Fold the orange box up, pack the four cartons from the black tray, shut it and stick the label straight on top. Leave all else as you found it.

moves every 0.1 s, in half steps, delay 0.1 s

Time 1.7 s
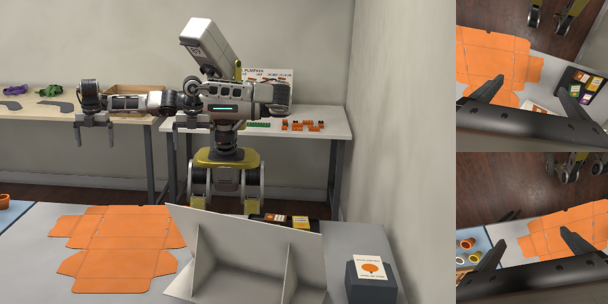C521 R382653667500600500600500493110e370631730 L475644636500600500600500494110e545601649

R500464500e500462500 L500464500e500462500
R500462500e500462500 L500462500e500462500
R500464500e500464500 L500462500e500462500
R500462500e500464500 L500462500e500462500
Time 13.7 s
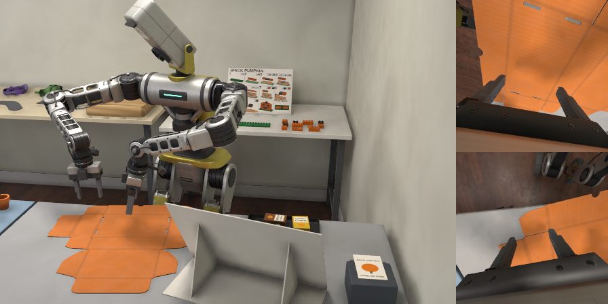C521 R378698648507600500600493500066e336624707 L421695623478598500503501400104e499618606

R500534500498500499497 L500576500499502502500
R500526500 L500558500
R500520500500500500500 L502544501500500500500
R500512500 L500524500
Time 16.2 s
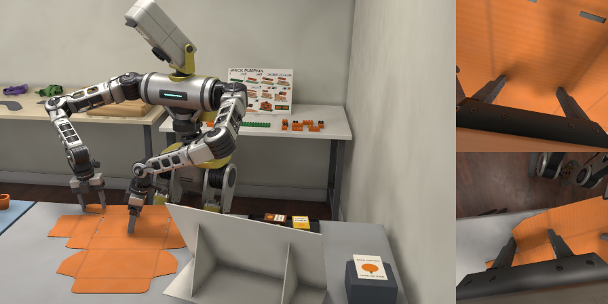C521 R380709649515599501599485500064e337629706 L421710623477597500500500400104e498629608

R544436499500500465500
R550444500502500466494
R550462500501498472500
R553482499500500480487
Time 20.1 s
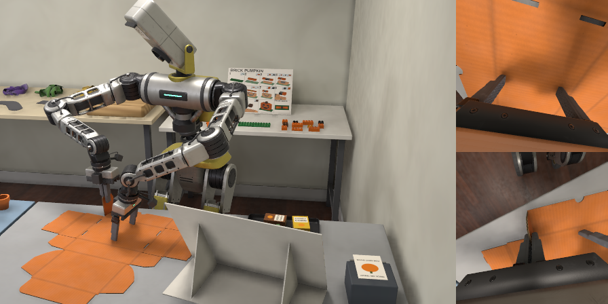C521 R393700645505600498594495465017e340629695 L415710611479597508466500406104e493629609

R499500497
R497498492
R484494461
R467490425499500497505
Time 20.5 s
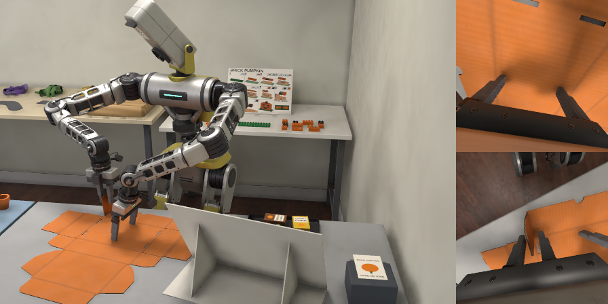C521 R393700645505600498594494465026e340629695 L415710611479597508466500406104e493629609

R447490401494498498500
R431490392487498499513
R423492391485500500500e513490471
R422496393487500501514e518490464
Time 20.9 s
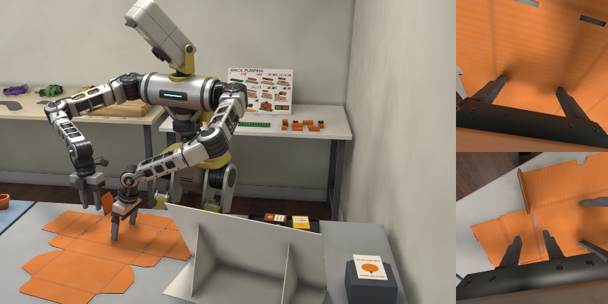C521 R380697622507600493594491466044e343628688 L415710611479597508466500406104e493629609

R430514400489500504500
R440532411493500506506
R458544434496500505500 L500516500
R476542455498500504500 L500518500
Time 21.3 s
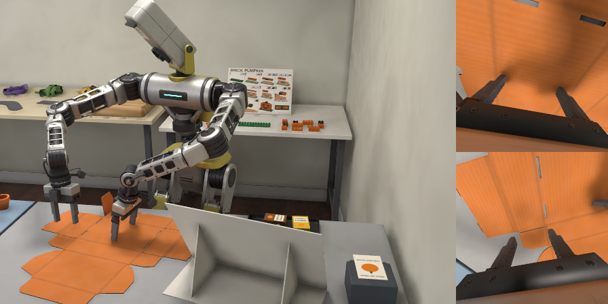C521 R367700604505599487594491467064e349629680 L415710611479597508466500406104e493629609

R490528478
R497512492
R498504499499500502500
hold
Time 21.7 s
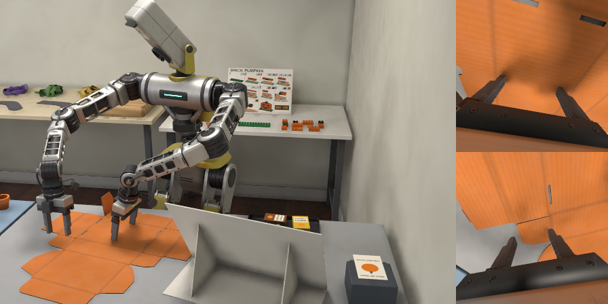C521 R364706598504599487594492467064e354632675 L415710611479597508466500406104e492629609

R499504497
R499516493499502502500
R499528491
R501530494
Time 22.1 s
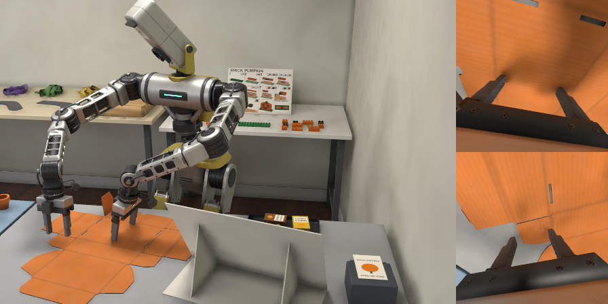C521 R364707598502599486594493466064e354633674 L415710611479597508466500406104e492629609

R502524496
R509512495
R514504493
R514494493
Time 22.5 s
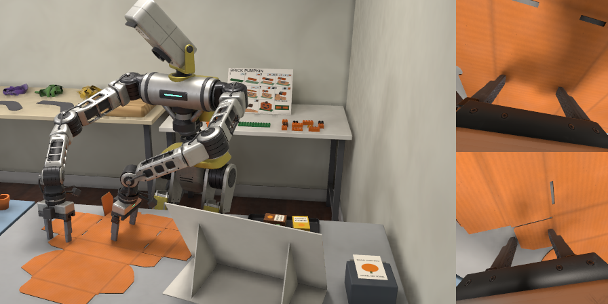C521 R364711597501599486594494466065e357635673 L415710611479597508466500406104e492629609

R513478495498498495500
R524450491495498487500
R531440489494498482500e482472506
R503494499498498490500e492496508
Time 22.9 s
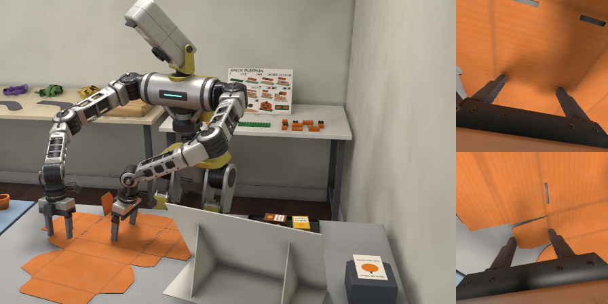C521 R367704596505599484594490466066e354631674 L415710611479598507466500406104e492629609

R469556511501498498500 L499518502
R480558507
R511514494498500495500
R532470487494498484500
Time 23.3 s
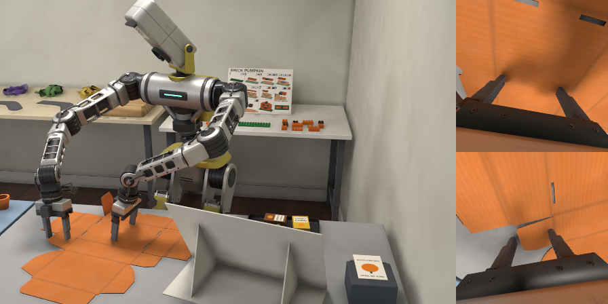C521 R364710597507599485594488467064e355635675 L415710611479598508466500406104e492629609

R531444489491498475500
R542436488489496469500
R550446484489494469492
R551466483491494475500e498496499
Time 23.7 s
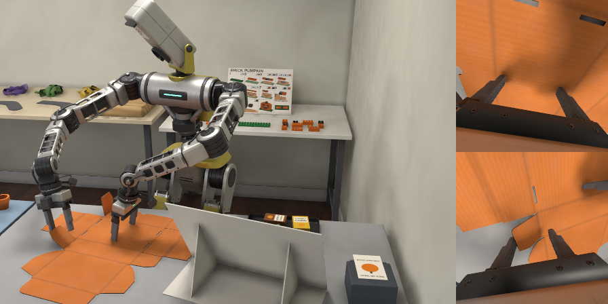C521 R370700595521595479591473470064e352633677 L415710611479598507466500406104e492629609

R550484480495496481488
R553502479
R553518479499500497493
R547536481
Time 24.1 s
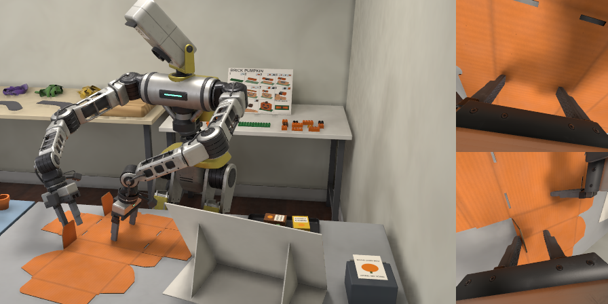C521 R381695591535590475587459474046e354634675 L415710611479598508466500406104e492629609

R542548483
R529556488
R515548496
R498502514502502505500
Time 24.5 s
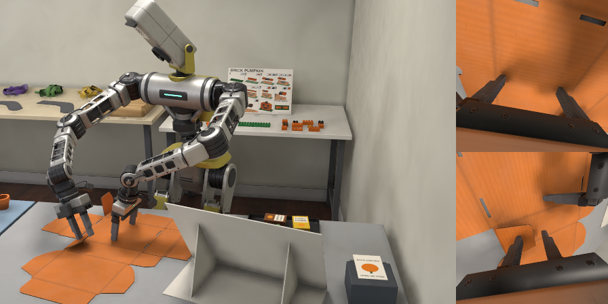C521 R390704588535590475587459474038e361638671 L415710611479597508466500406104e492629609

R485454539504502511505
R474438571506502516500e431454549
R463446593509502519508e428448563
R440468599512502518500
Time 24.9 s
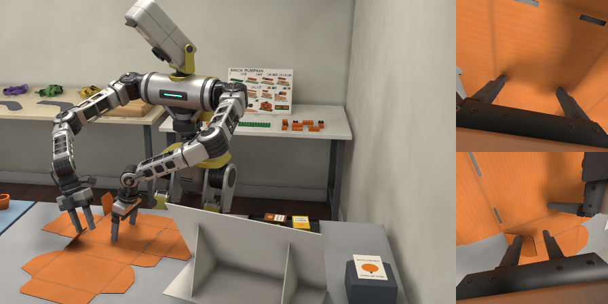C521 R388698596528593477590466472043e353634677 L415710611479597508466500406104e492629609

R418490595517502516505
R402506586520502515500
R399516579520500513505
R407532569519500512500
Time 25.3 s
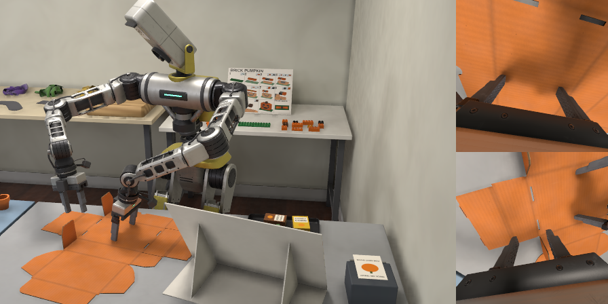C521 R372694617515598486593481467056e341627691 L415710611479598508466500406104e492629609

R422546556515502511500
R446550535509500508500e496504515
R470548520504500506500
R486530507
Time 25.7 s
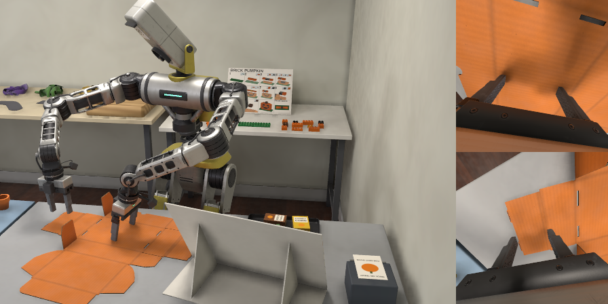C521 R356703629507600497594492466061e339628699 L415710611479598508466500406104e492629609

R495512502502500501503
hold
hold
hold
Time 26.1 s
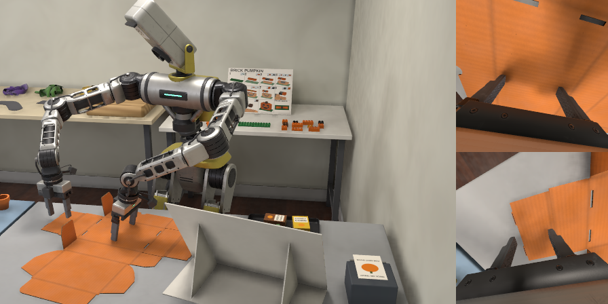C521 R354706631506600498594494466064e339629699 L415710611479598508466500406104e492629609

hold
hold
hold
R499502497
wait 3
R502516496
R503528493498498499500
R502528494
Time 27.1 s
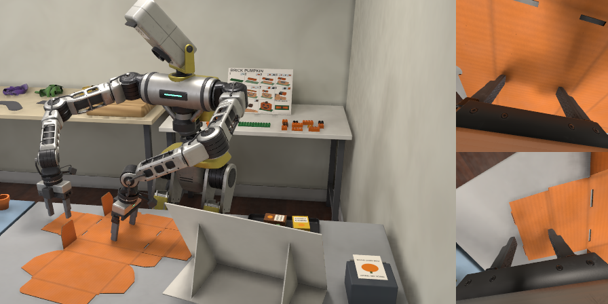C521 R355707630506600498594494466064e339629698 L415710611479598508466500406104e492629609

R503520497
R509512495
R513506495501500498500
R516494494500500496500
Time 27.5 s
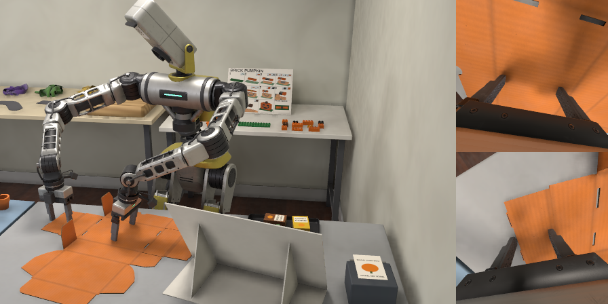C521 R355711629505600497594494466065e340631697 L415710611479598508466500406104e492629609

R515482496499500493500
R518462493496500489500
R526450489494500482500
R536448487489498469500
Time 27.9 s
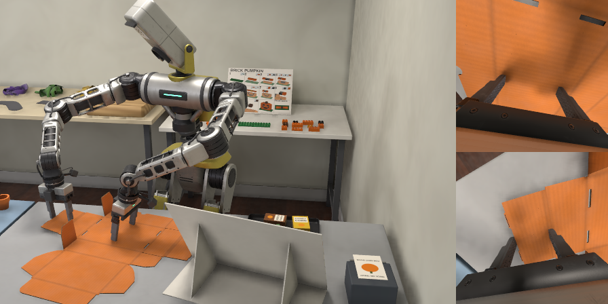C521 R356707629508600497594492466066e339630698 L415710611479598507466500406104e492629609

R540454487485498459500
R533478488485498454500
R523504492487498460471
R513522495492498473500
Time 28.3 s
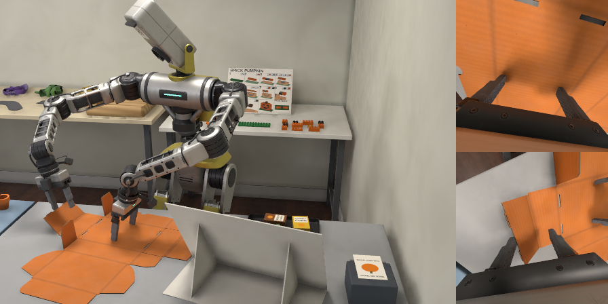C521 R360697628530595488589468468066e337628704 L415710611479598507466500406104e492629609

R510528498497498486460
R516528498499498493460
R523522497e502504496
hold
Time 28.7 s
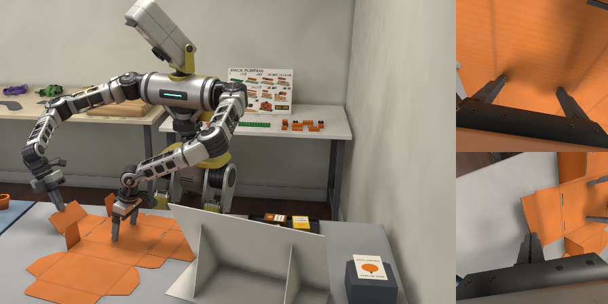C521 R358698628538591485586459469000e337630706 L415710610480598507466500406104e493629609

R523522497
R523512497503500499500
R526500496503500503500
R531480494505498509500
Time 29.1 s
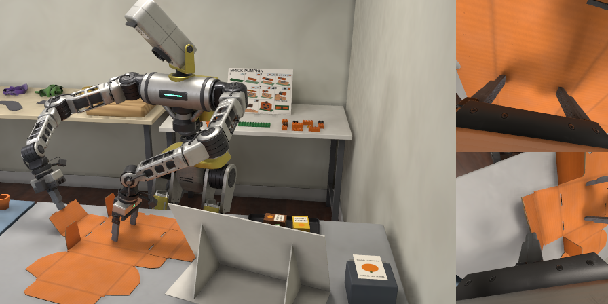C521 R358697628538591485586459469000e337629705 L415710610480598507466500406104e493629609

R534462493508498517500
R538448488508500521500
R544444484508502521500
R552454481507500518500
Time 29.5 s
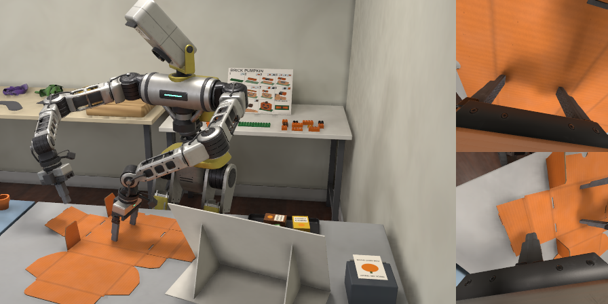C521 R366689626528595489590470468000e337625701 L415710610480598507466500406104e493629609

R557464479506500518500
R558476477506500516500
R553488479505500513500e522484449
R532496487e517492466
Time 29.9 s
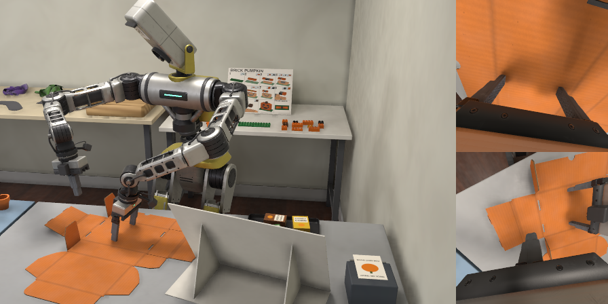C521 R378681622514599494593484467000e341622690 L415710610480598507466500406104e492629609

Re507500490
R498502499500500500500
hold
hold
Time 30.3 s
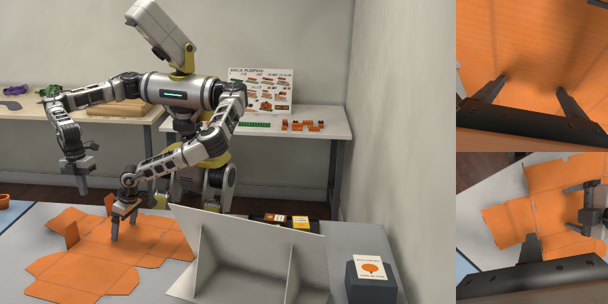C521 R382680620511599495593488466000e343621686 L415710610480598507466500406104e492629609

R463506510501500498500
R425510522499500497525
R402518530500500496500
R400530529500500496540
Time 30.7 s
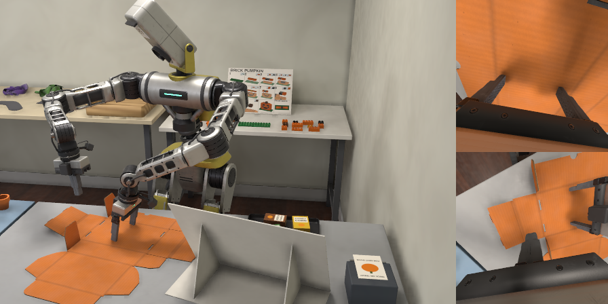C521 R374681623512599495593487466012e340621692 L415710610479598507466500406104e492629609

R428558521499500497538
R463580510500500500512e499522513
R486578503e505520493
R496558498
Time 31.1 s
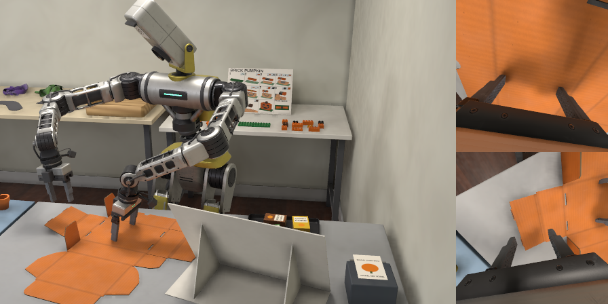C521 R359692628514599495593485466064e338624700 L415710610480598507466500406104e492629609

R500532500
R500512500
hold
hold
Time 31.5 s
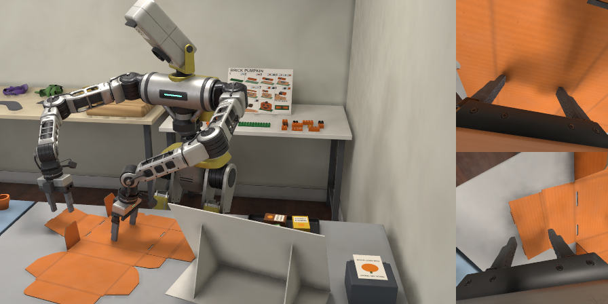C521 R359700628513599495593486466064e338627699 L415710610479598507466500406104e492629609

R501534498501498503500
R502560496
R509546495499498497500
R516508494496500489500
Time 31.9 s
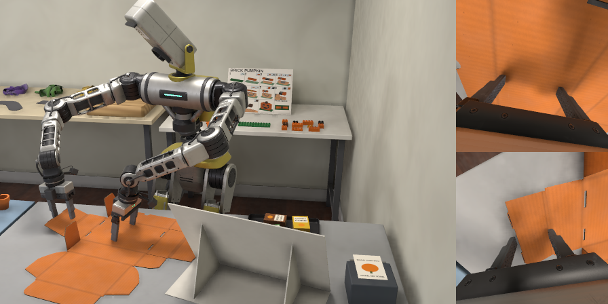C521 R359708627513599496594487467064e340630697 L415710610479598507466500406104e492629609

R524474491494500482500
R528452490493500480500
R531452489493500482500
R524466491494500482500
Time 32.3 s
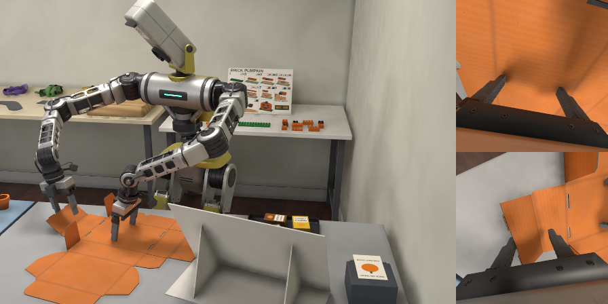C521 R365700626525596490591473468065e339629699 L415710610480598507466500406104e492629609

R511484494493500475500
R503500499491500470473
R493514501493500480500
R488520502
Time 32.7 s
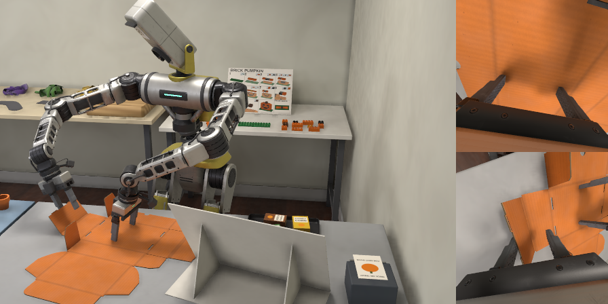C521 R366698625540590486585457470041e338630702 L415710610480598507466500406104e492629609

R493514501
hold
hold
R498502499500500500462
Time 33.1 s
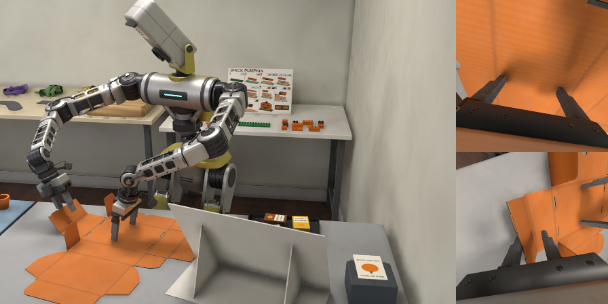C521 R365700626541590485585456470038e338632703 L415710610479598507466500406104e492629609

hold
hold
hold
hold
R503492497501498503500
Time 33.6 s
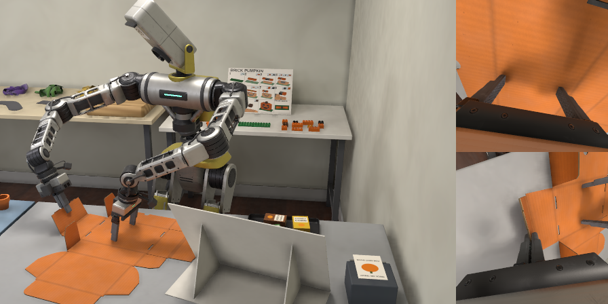C521 R364700626541590485585457470002e338631703 L415710610480598507466500406104e492629609

R505478498503498508500
R513460495505500513500
R524448491506500516500e498468480
R536444487507498518500
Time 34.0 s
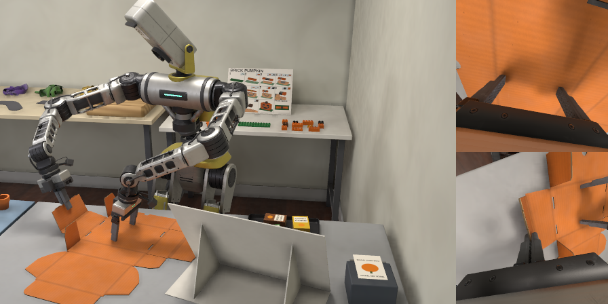C521 R365696625535593487587463469002e338629702 L415710610479598507465500406104e492629609

R546446483507498520500
R557454479507498518500
R562464477506498516500
R564476477505498513500
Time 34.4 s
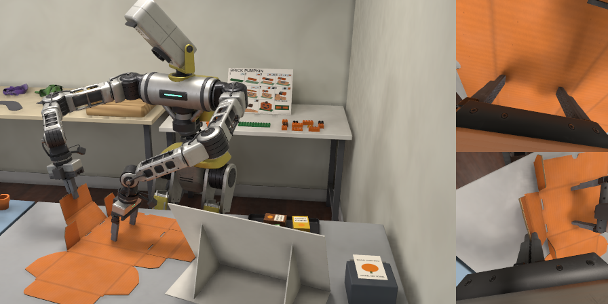C521 R374684622519598493592479467002e339623694 L415710610479598507465500406104e492629609

R559486479504500511500
R536496487
hold
R503502499
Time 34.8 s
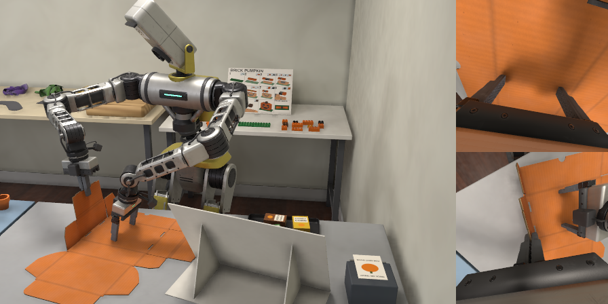C521 R385680618511599496594489467002e344621684 L415710610479598508465500406104e492629609

hold
R503502499501498498526
hold
hold
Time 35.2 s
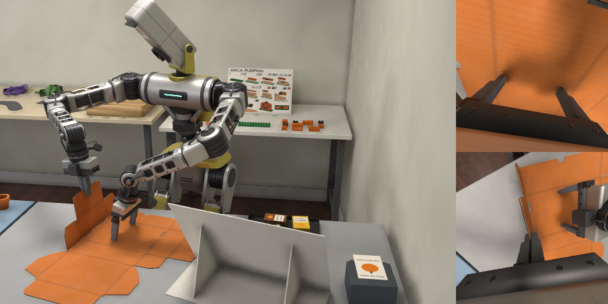C521 R385680619511599496594488467013e344621684 L415710610479598508465500406104e492629609

hold
R499496497
R502470496498500495500
R509440495496498489512e493476506
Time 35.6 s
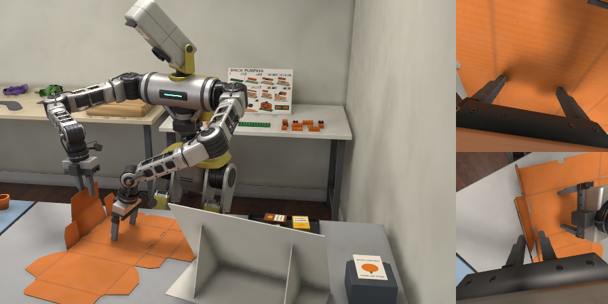C521 R385680619512599496594488467028e344621684 L415710610479598508465500406104e492629609

R524430491496482485500e501474494
R539440484497462488515e511482479 L503512503
R547472481492448494500e520494467 L520482493
R552506481487442501510e522504468 L543448477502494501500
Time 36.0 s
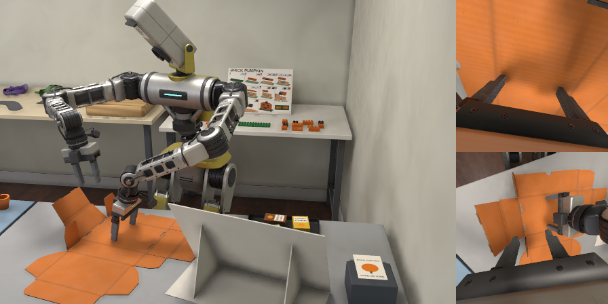C521 R392666616522598496597478486054e346617681 L415710610479598508465500406104e494628608

R558524481481432505500e525510467 L559430453504468500500
R562536481478424506514 L573442442508440497488
R560552482478420506500 L577462431511422496500
R555570484481418505509 L575476426512414497488e568476499
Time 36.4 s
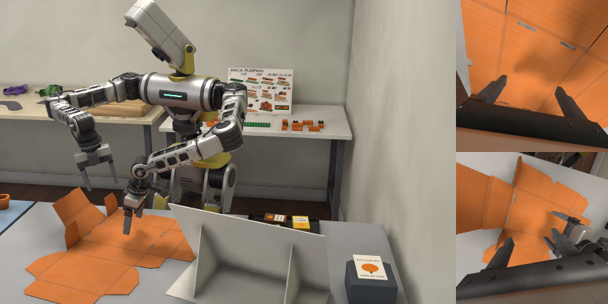C521 R403670612521597493593482533078e350619675 L427699602478597506488503401092e506621605

R549584488481418505500 L565486424511412496500
R541592491482420506509 L555496423509410495493
R533598494484430506500e530540485 L542504422507410494500
R527596494485444504506e529540488 L534512425505412493495
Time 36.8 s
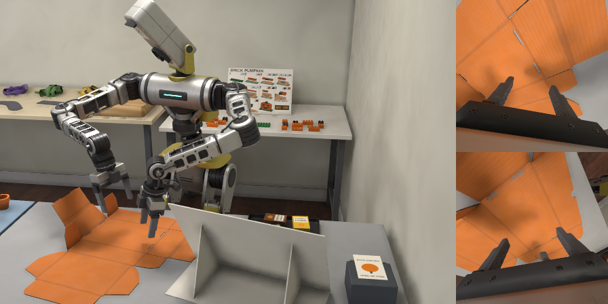C521 R413687609522597493557493582096e357627670 L441695585480598499552510415073e518618605

R515588496490468502500e524540495 L526520433503420493500
R505576498e517534501 L522530444502432494496
R500560500500500500500 L514542458500460496500
R500544500 L507548473500486496500
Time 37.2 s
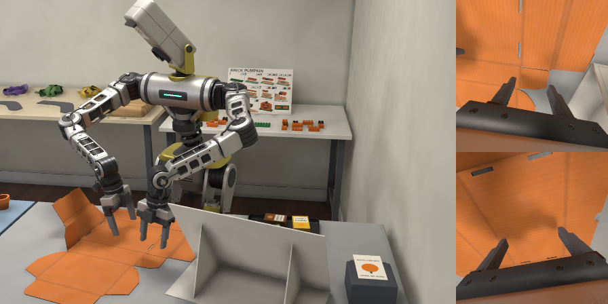C521 R417707608521597492533500594102e362636668 L447699570487599492591509460064e515620605

R500526500 L502532486499498497500
R500504500 L500490504
R502502501 L499480508499502502500
hold
